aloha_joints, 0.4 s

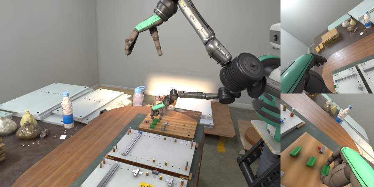R joints 27 40 -22 74 32 -55 21, 575 -394 226, 0 0 -100, 98 -20 0, 12, tips 15 28 124, 16 66 125, 6 44 68, -10 40 60, -21 39 55. L joints 108 14 -49 51 52 -103 25, 598 142 768, 0 0 -100, -100 0 0, 96, tips 15 12 123, 21 -106 124, 4 -106 125, -13 -107 122, -28 -104 102. Torso joints 409. Base. Camera 484 937 884, 15 -93 -33, -99 -16 2
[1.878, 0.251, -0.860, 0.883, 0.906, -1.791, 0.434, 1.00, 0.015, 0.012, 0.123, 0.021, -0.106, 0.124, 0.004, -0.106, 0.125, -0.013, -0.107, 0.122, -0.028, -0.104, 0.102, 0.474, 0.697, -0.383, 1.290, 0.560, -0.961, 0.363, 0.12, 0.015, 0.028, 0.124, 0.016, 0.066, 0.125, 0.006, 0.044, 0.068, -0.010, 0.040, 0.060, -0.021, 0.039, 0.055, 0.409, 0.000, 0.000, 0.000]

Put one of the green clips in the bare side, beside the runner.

[1.878, 0.252, -0.860, 0.884, 0.906, -1.792, 0.434, 1.00, 0.015, 0.012, 0.123, 0.021, -0.106, 0.124, 0.004, -0.106, 0.125, -0.013, -0.107, 0.122, -0.028, -0.104, 0.102, 0.481, 0.717, -0.371, 1.337, 0.572, -1.009, 0.370, 0.00, 0.016, 0.038, 0.122, 0.017, 0.056, 0.123, 0.006, 0.044, 0.064, -0.010, 0.041, 0.057, -0.021, 0.040, 0.052, 0.409, 0.000, 0.000, 0.000]
